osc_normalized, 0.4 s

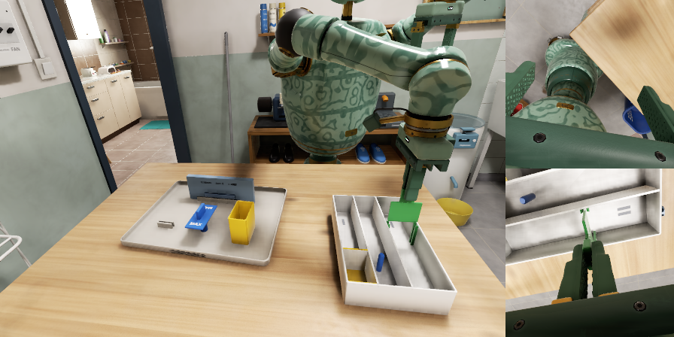R 609 -309 131, -1 0 -100, -81 59 0, 7. L 411 -27 333, 0 0 -100, 0 -100 0, 110. Base. Camera 877 -757 424, -81 37 -45, 45 89 -7

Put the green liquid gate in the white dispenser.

[0.006, -0.001, -0.060, 0.000, 0.000, 0.000, 1.00, 0.000, 0.000, 0.000, 0.000, 0.000, 0.000, -1.00, 0.000, 0.000, 0.000]
